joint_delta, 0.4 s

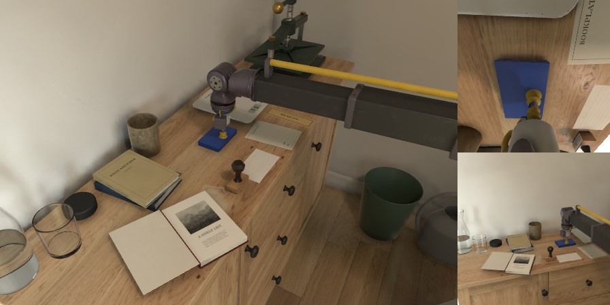R joints 45 87 197 216 0 -87 -106, 680 -632 813, 0 0 -100, -87 49 0, 40. Torso joints 546. Camera 917 245 1465, -22 -76 -61, -96 27 0

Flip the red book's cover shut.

R463535498498500466537500
